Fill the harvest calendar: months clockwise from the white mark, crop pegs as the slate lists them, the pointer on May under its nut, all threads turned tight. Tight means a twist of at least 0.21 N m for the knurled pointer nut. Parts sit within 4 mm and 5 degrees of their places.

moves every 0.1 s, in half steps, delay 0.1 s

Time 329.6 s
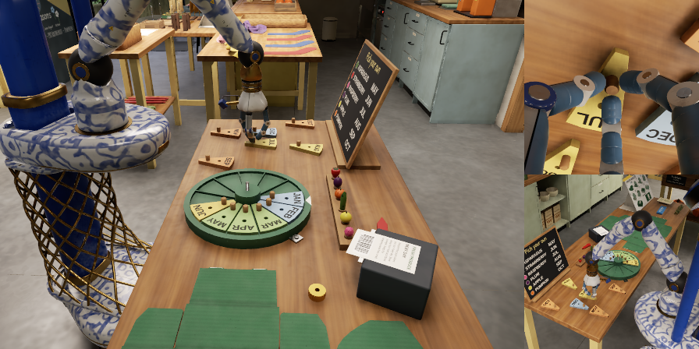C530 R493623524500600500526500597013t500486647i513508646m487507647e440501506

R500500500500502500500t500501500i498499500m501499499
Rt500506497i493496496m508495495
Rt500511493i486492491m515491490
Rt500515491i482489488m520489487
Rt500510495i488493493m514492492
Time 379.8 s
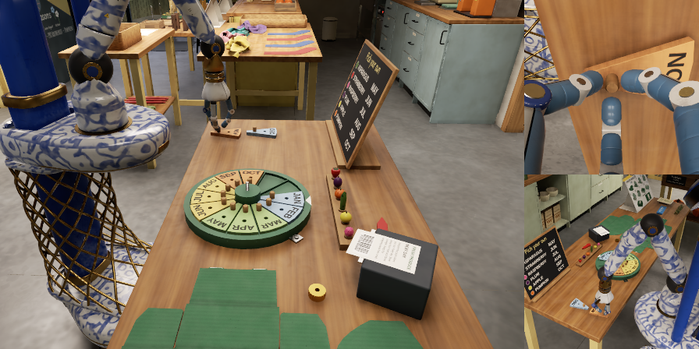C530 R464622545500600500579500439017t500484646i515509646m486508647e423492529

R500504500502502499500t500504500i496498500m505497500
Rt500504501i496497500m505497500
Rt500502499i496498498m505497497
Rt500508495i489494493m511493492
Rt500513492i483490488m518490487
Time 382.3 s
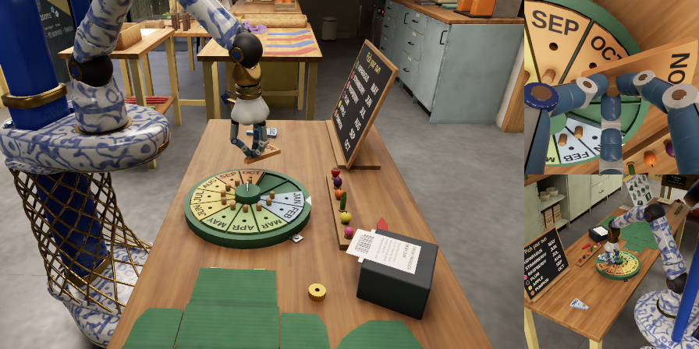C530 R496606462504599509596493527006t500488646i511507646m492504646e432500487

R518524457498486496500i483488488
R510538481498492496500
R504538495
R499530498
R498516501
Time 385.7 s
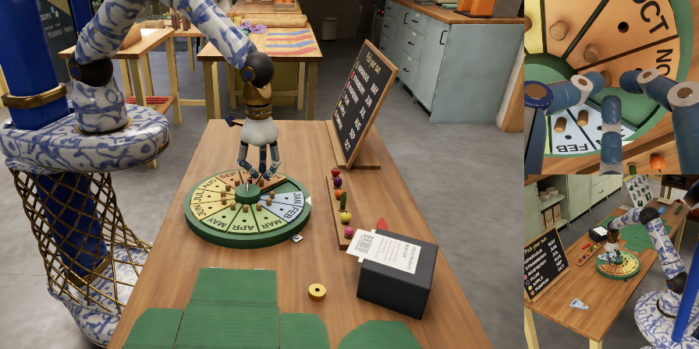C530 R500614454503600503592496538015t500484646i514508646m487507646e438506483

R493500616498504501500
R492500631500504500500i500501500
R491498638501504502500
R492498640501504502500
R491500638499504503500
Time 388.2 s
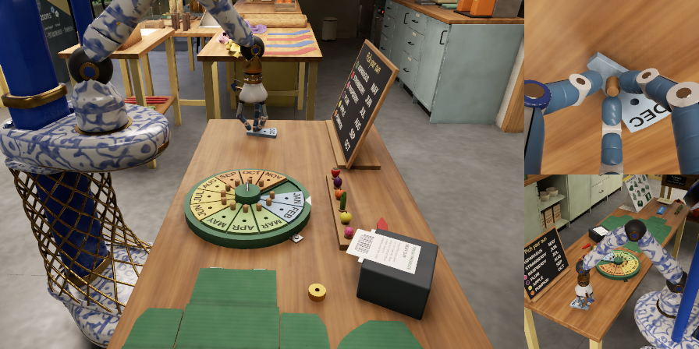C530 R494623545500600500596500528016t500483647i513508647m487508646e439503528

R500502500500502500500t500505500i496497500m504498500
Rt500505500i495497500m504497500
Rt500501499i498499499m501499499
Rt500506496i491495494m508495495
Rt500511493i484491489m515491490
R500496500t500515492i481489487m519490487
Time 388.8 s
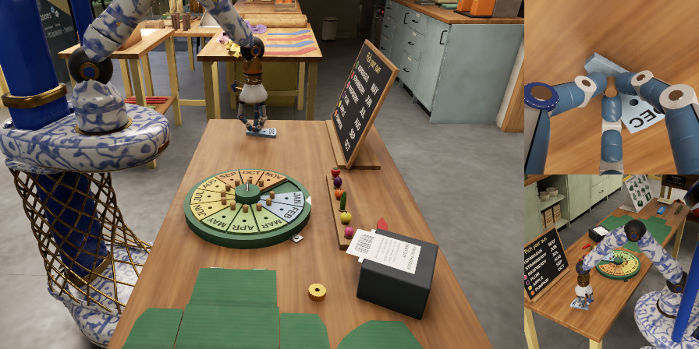C530 R494624546500600500596500527009t500487646i510506647m489506647e440503528

R501484497t500514493i482490488m518490488
R501468493t500513493
R503442476502496499500
R504420453502492499500
R508414424502490499500
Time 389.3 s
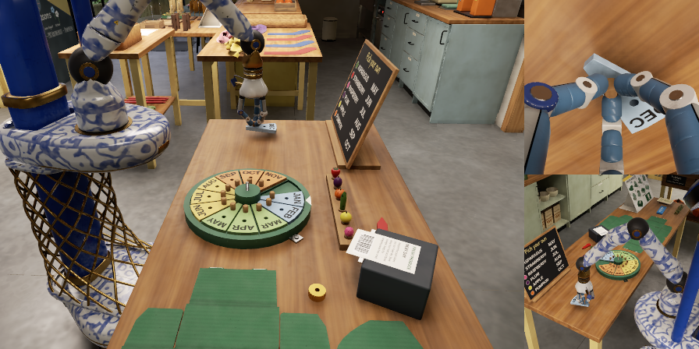C530 R494617543500600500596500528007t500488646i509506646m490506646e436500525

R512420401499486498500
R513442383499484498500e472478456
R514468375501482497500
R516486372501482497500
R514496371498482496500
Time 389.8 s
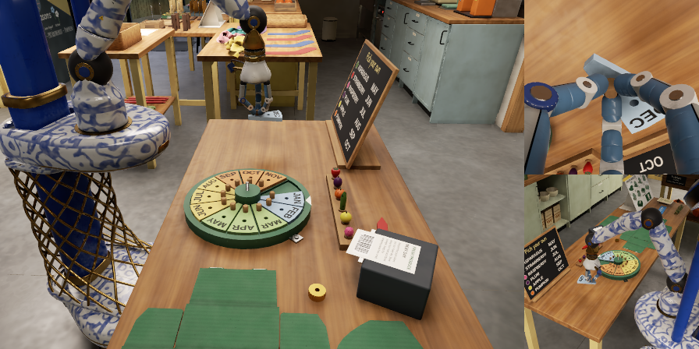C530 R497599517503600502591497540007t500488646i509506646m490506646e428492512

R514502371498482496500
R514500371500482496500
R514500371500482496500
R514500371498482496500
R513502374498482496500
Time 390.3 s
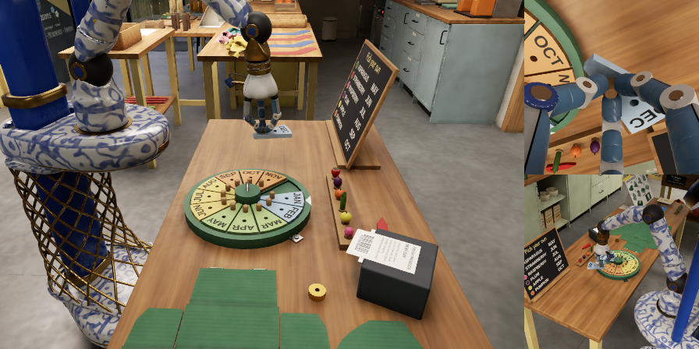C530 R501599482506600504583493555007t500488646i509506646m490506646e430495498

R514506375498484496500
R511522388498486496500
R511540404498486496500
R508558433498490496500
R505566459498494496500
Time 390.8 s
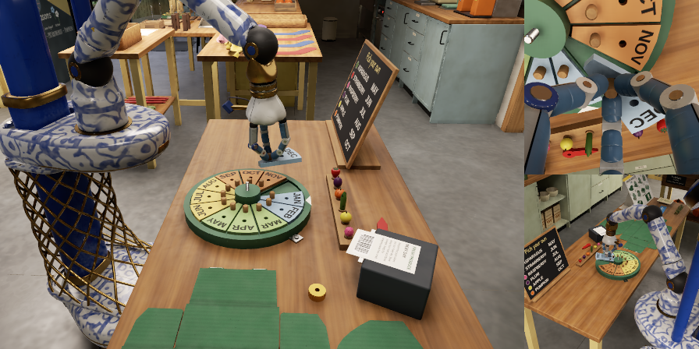C530 R505604451508600505573491567007t500488646i509506646m490506646e436505481

R502552483499498498500
R500534496
hold
R499504503
hold
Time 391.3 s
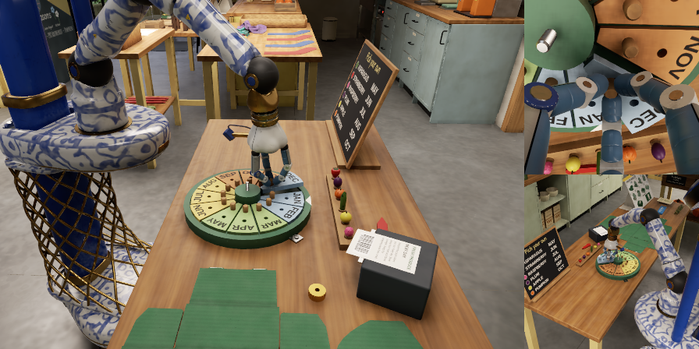C530 R506615445509600505572491569007t500488646i509506646m490506646e439511476

hold
R501508502
R501518502503502501500
R501518502
R500512500501502502500
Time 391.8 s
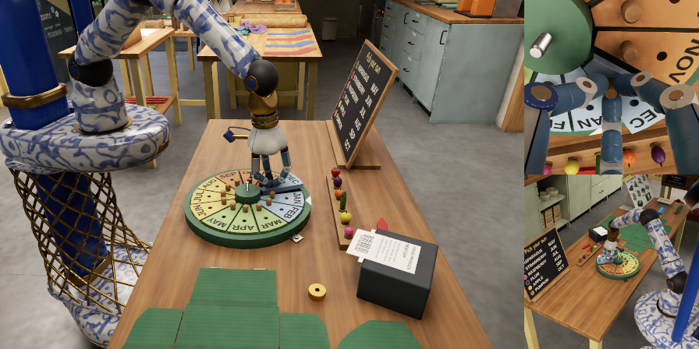C530 R506617446508600505572490569007t500488646i509506646m490506646e440512476

R497506499
R496502497
R494500497498500501500
R495500498497500504500
R498504501497500508500
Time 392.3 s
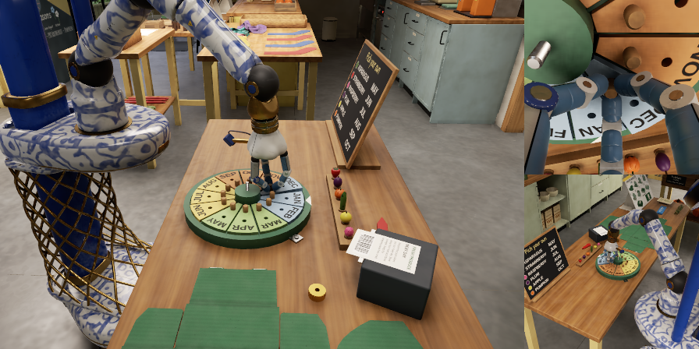C530 R505619445507600505573491568007t500488646i509506646m490506646e441513475

R504504503494500510500
R504502503
hold
hold
R500500500501500502500t500506497i490495495m509495495
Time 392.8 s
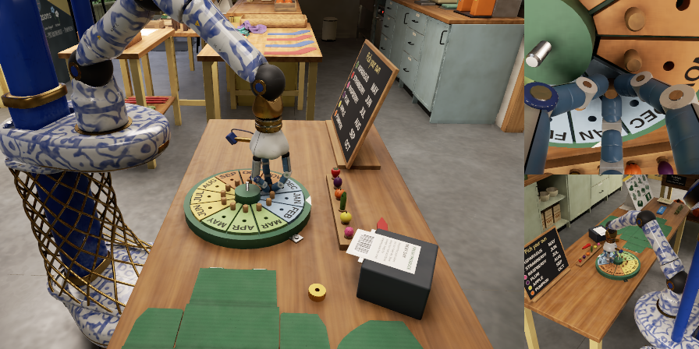C530 R505620445502600502573497568007t500488645i509506646m490506646e443514477

Rt500499500i499500500m501500500
Ri501500500m499500500
R500496500t500499500i501501500m499501500
R500486500t500498499i502501499m499501499
R500474500m498501499
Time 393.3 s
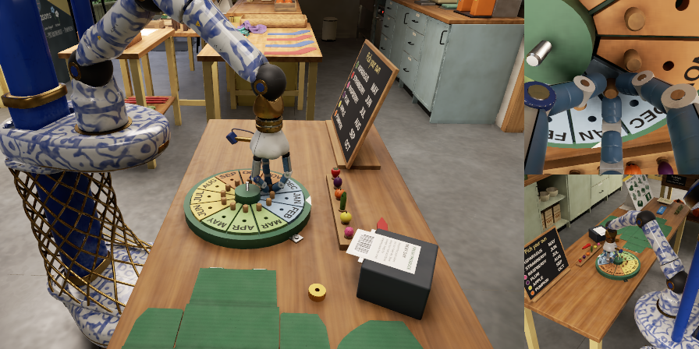C530 R505619445501600502573498568011t500486646i511507647m488507646e443515477

R500468500t500498500
R500468500t500499501i503501501
R500480500t500499501m498501501
Rt500499501i502501501
hold
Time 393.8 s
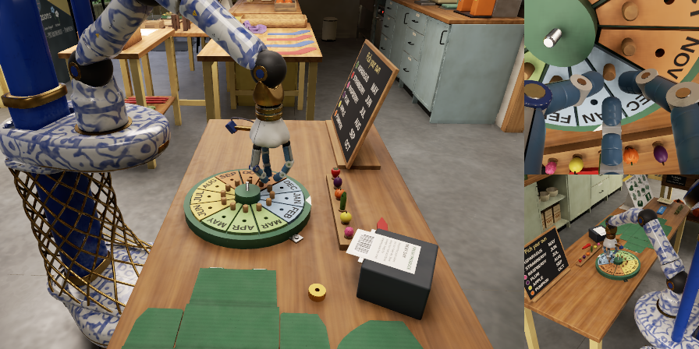C530 R505613445501600502573497568016t500484646i514508646m486508646e441512478

Ri501501500
R500498500
R500490500e503490505
R500476500e503474505
R498460501e501460502
R497450499e498454501
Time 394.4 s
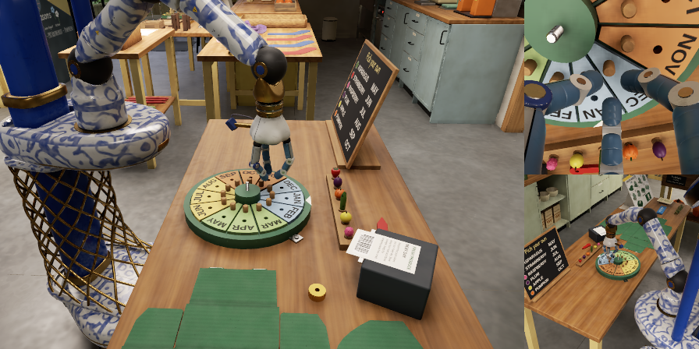C530 R505610445501600502573497568018t500483647i515509647m485509646e442509479

R500446500e496454502
R500452500e498456501
R500456500e500458500
R500460500e500458500
R500468500e504462498
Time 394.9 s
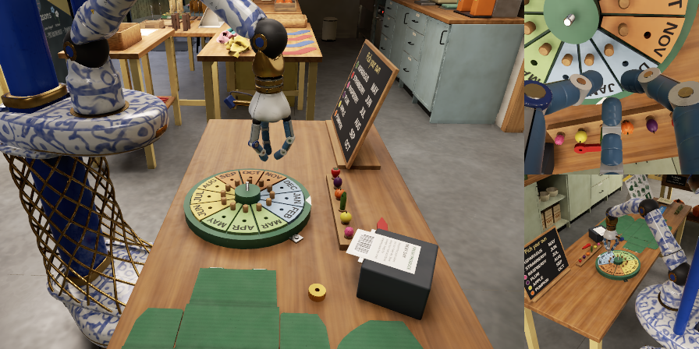C530 R505597445501600502573497568018t500483647i515509647m485509646e441497479

R500484500e504476498
hold
hold
hold
hold
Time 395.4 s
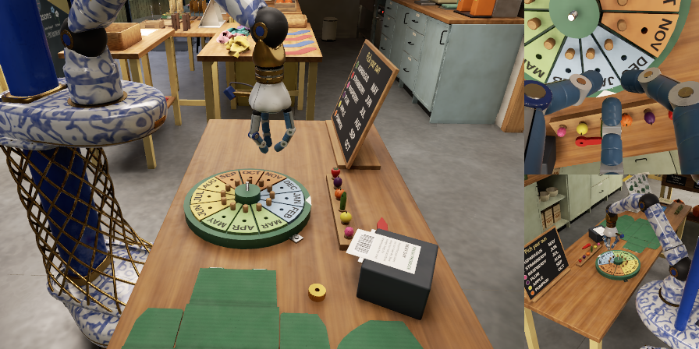C530 R505593445501600502573498568018t500483647i515509647m485509646e442492479

hold
B502497500
B505492500
B508484500
B512477500
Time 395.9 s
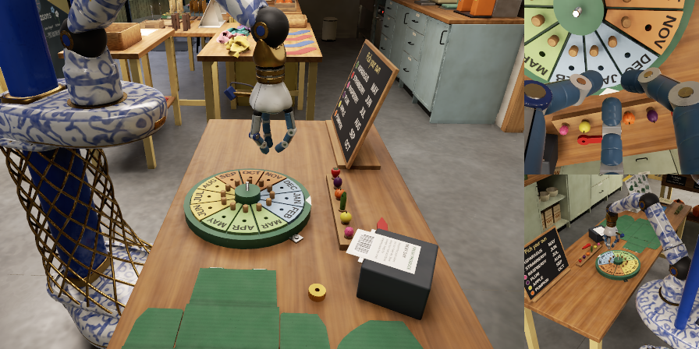C530 R506593443501600502573498568018t500483647i515509647m485509646e442492477

B517471501
B520464501
B523458500
B526453500
B529448501
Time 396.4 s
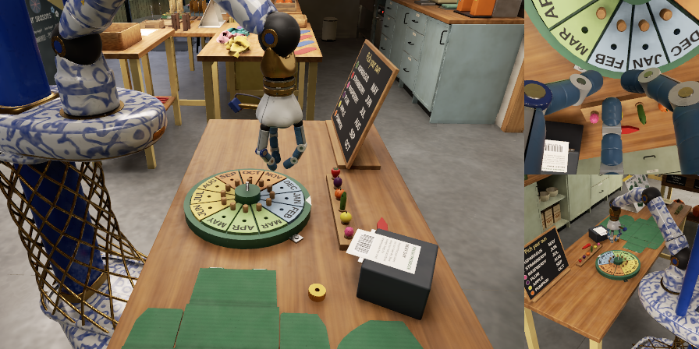C530 R510592422501600502573498568018t500483647i515509647m485509646e446492458

B531445501
B533442500
B534439500
B535437501
B535437501
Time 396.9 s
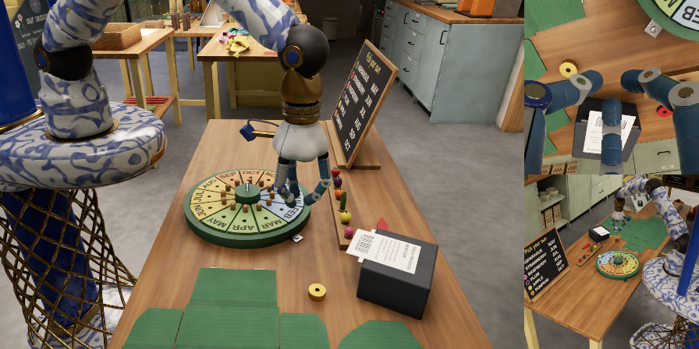C530 R517593387501600502573498569018t500483647i515509647m485509646e453492424

B535438501
B534440501
B532441501
B531444500
B529448500
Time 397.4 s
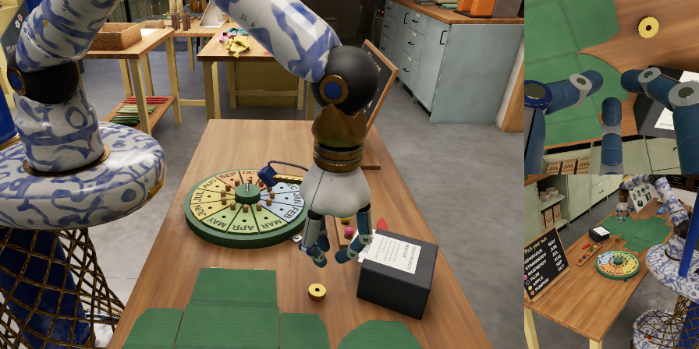C530 R525593351501600502572497569018t500483647i515509647m485509646e460492388

B527452501
B524457501
B520464500
B516470500
B513477500
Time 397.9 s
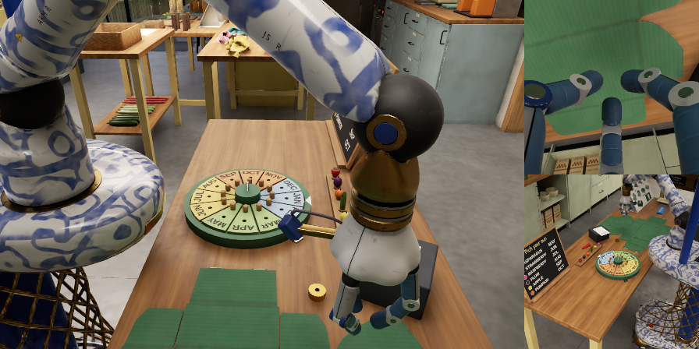C530 R530593325501600502572497569018t500483647i515509647m485509646e466492360

B509484500
B505491500
hold
hold
hold
